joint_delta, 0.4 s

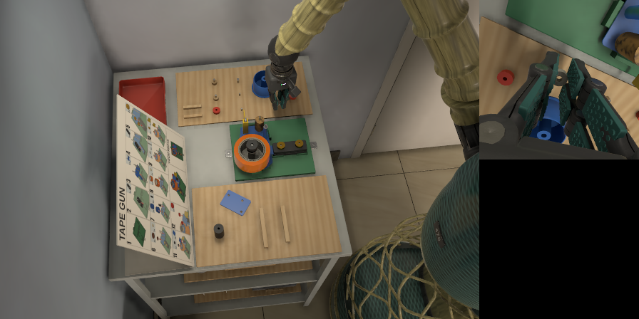R joints 148 14 -30 125 15 -21 33, 517 -509 83, 1 0 -100, 98 18 1, 13. Torso joints 662. Base. Camera 682 320 1286, -2 -46 -89, -100 7 -1

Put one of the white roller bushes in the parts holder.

R464547500501494556479494 B500500500
